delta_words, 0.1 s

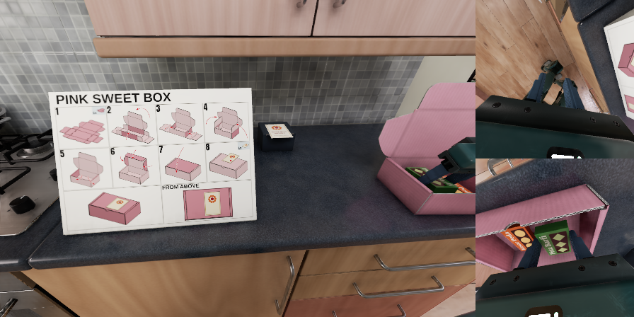R 499 295 351, 0 92 39, -100 0 0, 55. L -347 224 82, 0 100 0, 63 0 78, 36. Base. Camera 358, 0 55 84, 100 0 0

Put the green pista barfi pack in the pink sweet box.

R down 28 away 4 tipaway 0 close 3 L right 0 B500500500
